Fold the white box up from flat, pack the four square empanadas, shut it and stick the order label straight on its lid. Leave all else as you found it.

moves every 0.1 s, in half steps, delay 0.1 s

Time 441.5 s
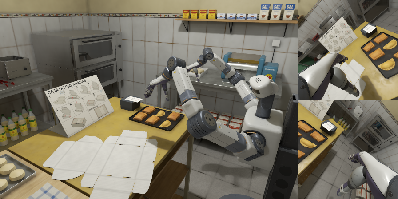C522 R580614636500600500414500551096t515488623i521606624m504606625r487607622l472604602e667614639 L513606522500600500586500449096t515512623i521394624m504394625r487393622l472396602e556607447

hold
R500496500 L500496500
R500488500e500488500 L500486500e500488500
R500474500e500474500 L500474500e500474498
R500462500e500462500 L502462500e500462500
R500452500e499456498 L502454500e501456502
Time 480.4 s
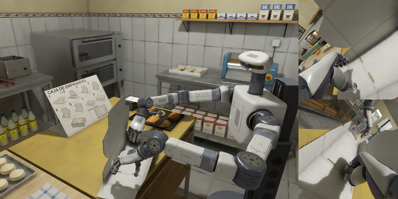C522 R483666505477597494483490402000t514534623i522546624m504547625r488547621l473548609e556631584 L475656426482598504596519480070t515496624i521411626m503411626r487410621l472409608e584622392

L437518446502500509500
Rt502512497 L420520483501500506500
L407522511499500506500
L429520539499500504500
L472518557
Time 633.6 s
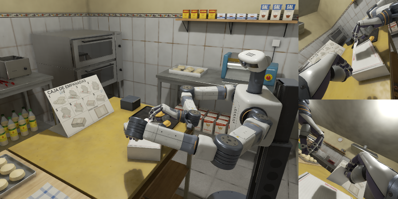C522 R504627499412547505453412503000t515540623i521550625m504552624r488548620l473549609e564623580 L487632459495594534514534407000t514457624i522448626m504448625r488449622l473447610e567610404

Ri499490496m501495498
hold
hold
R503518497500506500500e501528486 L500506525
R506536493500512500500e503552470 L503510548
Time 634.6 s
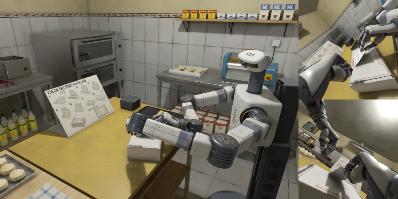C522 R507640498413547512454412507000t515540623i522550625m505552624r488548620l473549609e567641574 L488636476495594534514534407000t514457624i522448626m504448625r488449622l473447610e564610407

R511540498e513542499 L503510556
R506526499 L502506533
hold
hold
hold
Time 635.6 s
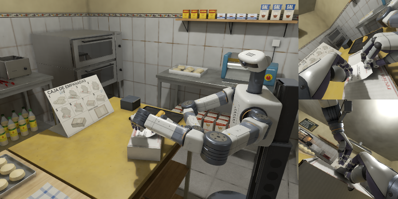C522 R508645497413547518454412510000t515540623i522550625m505552624r488549621l473549609e569647570 L493642499495594534514534407000t514457624i522448626m504448625r488449622l473447610e560611412

L506506516
hold
hold
L500520500
R500502500 L502538499
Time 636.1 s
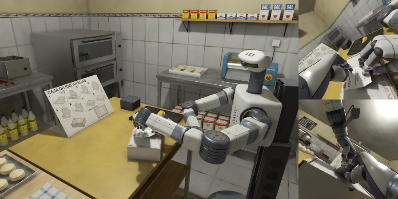C522 R508645497414547518454412510000t515540623i522550625m505552624r488549621l473549609e569647569 L493644501495594534514534407000t514457624i522448626m504448625r488449622l473447610e560611412

R500504500 L502538499
R500504500e504512499 L500524500
Re504512499 L501518502t501494498i499505498m500502500
L500516502t502484493i498512495m500505498
L500516502t504475487i498517492m501508496
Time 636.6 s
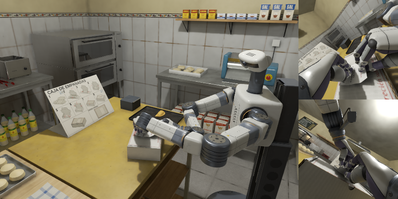C522 R508646497413547518454412510000t515540623i522550625m505551624r488549621l473549609e569649569 L494648501495594534514535407000t514452622i522447626m504448625r488449622l473447610e560614411

Rm500497498 Li498517492
Rt500509497i498493497m500498499
R498496501t500503499i499498499m500499500r500499500 Lt503484492i494511495
R498494501t500499500i500501500m500501500r500500499l500501500 Lt503485492i495511495
R498494501t500497500i501504500m500504500r500503500l500504500 Lt503485492i495512495m500507497
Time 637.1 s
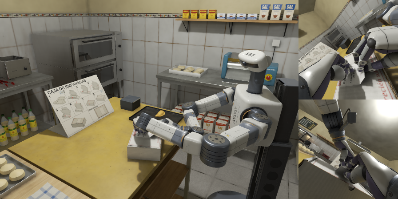C522 R508646497414547518454412510000t516537624i521550625m505551624r488550621l473550609e569648569 L494649501495594534514535407000t515444619i524451624m504448624r488449622l473447610e560614411

R498494500t500496499i501506500m500506500r500506501l499505500 Li496513494
R498494500t499483500i501519501m500513501r500517501l499520501
R498496500t499475499i500523501m500517501r500521501l500524500 Lt504489494i501513495m501506498
R498496500t499476499i499518501m500514501r500516500 Lt504497498i502508498m502504499
R496496501t499482498i499510500m500513501r500509500l501511499 Lt502505501i502503499m501502500
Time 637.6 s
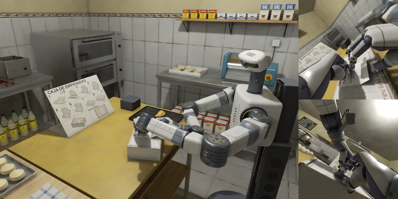C522 R507644498413546518455411510037t516519624i522573626m505569625r488571622l472574610e569648569 L494649501494594534513535407000t514444619i524452625m503448624r488449622l473447610e560614411

R498500500500500498500t498484498r500506499l500505499 Lt499511503i498499500m500500501
R499502498t498486499l500503500 Lt499508502i499500500
R499504498
R500504498t498490500r500501500 Lt499506501i501499500
Lt498507501
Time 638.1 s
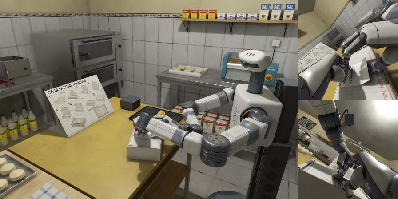C522 R507642498414547519454412510049t516512623i521576626m505576626r488577621l473579609e569647569 L494649501494594534513535407000t514448619i523451625m503449624r488449622l473447610e560614411

Rt498493500
Li501498501
R500506498t498494500m499500500
R502506499 Lt497506501i502497501
R507506498 Li502497501
R513506497t498495501 Lt496507501
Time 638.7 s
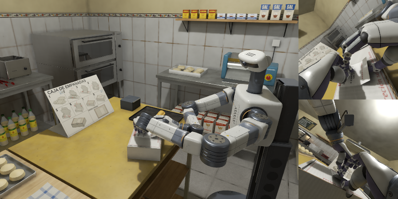C522 R507642498413547519455411510048t516513623i521576626m504576626r488577621l473579609e569647569 L494649502494594534513535407000t514449617i524452625m503449624r488449622l473447610e560614411

R517504496t498496501 Li502496501
R515504495t497496500
hold
Rt499497500
R498504500t500497500
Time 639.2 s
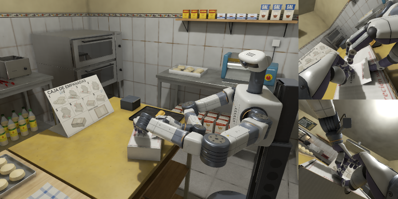C522 R510642497414547518454412510048t514514624i521576626m504576626r488577621l473579609e569648569 L494649501494594534513535407000t514450617i525453625m503449624r488449622l473447610e560614411

R500504500t500491500i500507500m500507500r500507500l500506500
R515502497t500488500i500508500m500508500r500508500l500505500
R532500497t500487500 L499510498
R539496507t500487499l500503500 L500504498
R538490521t501488499e503512521 L502498499m500500501
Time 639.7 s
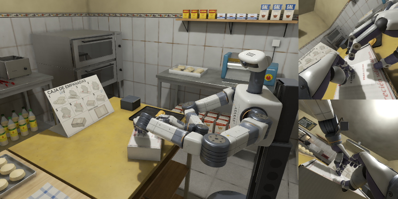C522 R517641498414547518454412510064t514505624i521584626m504584626r488585621l472586609e569648570 L494649501495594534514534407000t514451617i525453625m503449624r488449622l473447610e560614411

R535476550t501490499e506518545 L511488496
R533464576t501504501 L523480497
R532458590t501509501 L538482497
R532456590e513516573 L546494497
R531458587t500505500e526540564 L547502495m501499500
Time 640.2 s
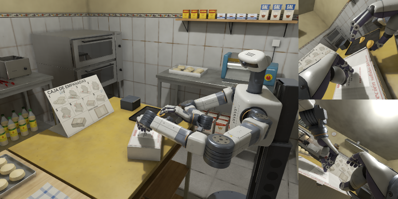C522 R525632516414547518454412510062t515507625i521584626m504584626r488585621l472587609e571652586 L501646500495594534514534407000t514451617i525453625m503450625r488449622l473447610e564612407

R528464581e525532559 L543506494e524494475
R518476554t500501500 L526512496
R500498502500500500500 L489500504
hold
hold
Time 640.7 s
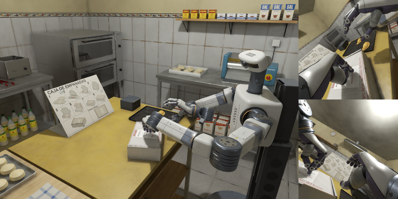C522 R527629523414547518454412510060t515509624i521584626m504584626r488585621l472587609e573655591 L505646500495594534514534407000t514451617i525453625m504450624r488449622l473447610e566612405

hold
hold
L511508498
L517516498
L513520499
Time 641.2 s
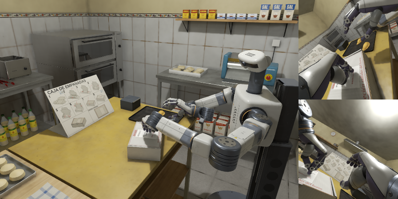C522 R527629523414547518454412510060t515509624i521584626m504584626r488585621l472587609e573655591 L507648500495594534514534407000t514451617i525453625m504450624r488449622l473447610e567612404

L504516499
L500510500
hold
L500506500
hold
L500500500t496503501i502494502m500499501
L499472496t496511502i503489503m500492502r499493501l499493501
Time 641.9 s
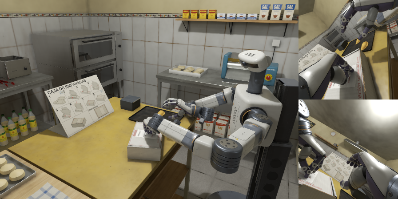C522 R527629523414547518454412510060t515509624i521584626m504584626r488585621l472587609e573655591 L507649500495594534514534407000t514451617i525452625m504450624r488449622l473447610e568613403

L497440487t495525503i503477504m499479503r499483501l498483501
L492434457500496500500t495535503i501470503m499474503r500474500l500474500
L485450424500490500500t499528502i499476501m500484499r501480500
L482464403500488500500t501517501i498484499m501489498r501489499
L481470397500488500500t502507501i498493499r500494499l501494499e540498469
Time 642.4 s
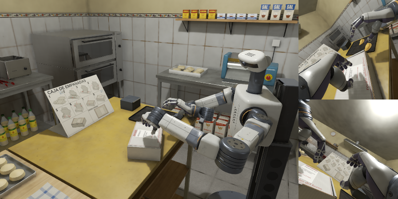C522 R527629523414547518454412510060t515509624i521584626m504584626r488585621l472587609e573655591 L504636485493594533519534408046t511486621i526424630m504426625r488424622l472421610e574611398

L479470396500488500500t502501501i498494499l500497499e537494474
L479470396500488500500t502499501i498497498m500498500
L479470398500490500500t502499501i498495498
L480474405498490500500t501500502
L487486441t501500501i499496498
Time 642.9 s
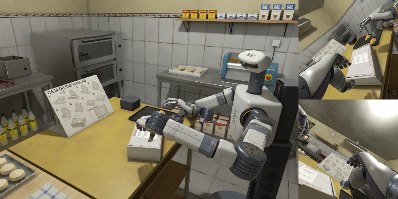C522 R527629523414547518454412510060t515509624i521584626m504584626r488585621l472587609e573655591 L499628458489594533528535410051t513487623i522420628m504421625r487420621l472418609e582611393

L495494478i499501498
L498500500500498500500
Lt501499501
L498502500500500500500
Lt501499501
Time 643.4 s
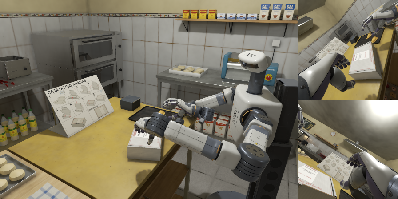C522 R527629523414547518454412510060t515509624i521584626m504584626r488585621l472587609e573655590 L499627455489594532529534411050t514486624i521421626m504421625r487420621l472418609e582611392

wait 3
L498500501
hold
L498502501
L498502501
hold
hold
R498496501e502496500 L498496500e500490500
R498484501e502482500 L498484500e500478500
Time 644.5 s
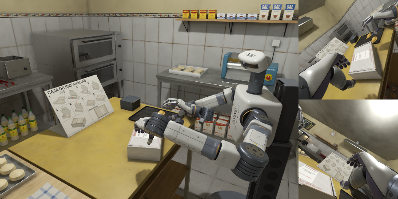C522 R527629523414547518454412510060t515509624i521584626m504584626r488585621l472587609e573655590 L499627456489594532529534411050t515486624i521421626m504421625r487420621l472418609e582611392

R500466500e500466500 L500466500e500464500
R502452500e499456498 L502452500e498458501
R502448500e499454498 L502446500e498456501
R500452500e499456498 L500452500e498456501
R498460500e500460500 L500462500e500460500
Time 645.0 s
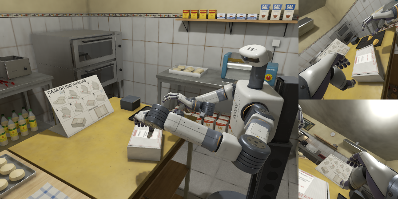C522 R527618523414547518454412510060t515509624i521584626m504584626r488585621l472587609e573644590 L499616456489594532529534411050t515486624i521421626m504421625r487420621l472418609e582600393

R498464500e502462500 L500466500e500462500
R500474500e503466503 L500474500e502462499
Re503480503 L500486500
hold
hold
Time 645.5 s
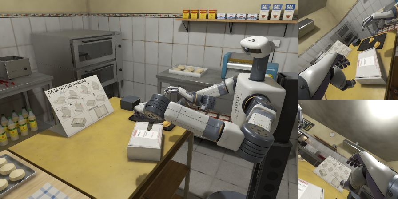C522 R527611523414547518454412510060t515509624i521584626m504584626r488585621l472587609e573638591 L499609456489594532529534411050t515486624i521421626m504421625r487420621l472418609e582593392

hold
hold
hold
hold
hold
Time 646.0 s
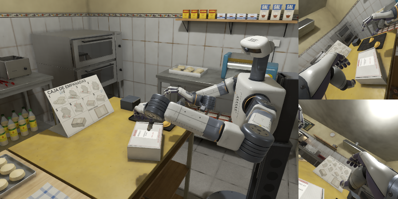C522 R527611523414547518454412510060t515509624i521584626m504584626r488585621l472587609e573638591 L499609456489594532529534411050t515486624i521421626m504421625r487420621l472418609e582593392

hold
hold
hold
hold
hold
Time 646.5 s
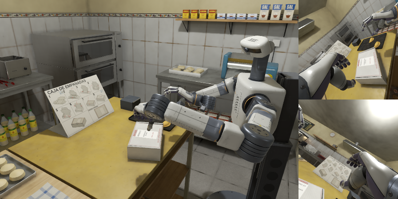C522 R527611523414547518454412510060t515509624i521584626m504584626r488585621l472587609e573638591 L498610456489594532529534411050t515486624i521421626m504421625r487420621l472418609e582593392

done
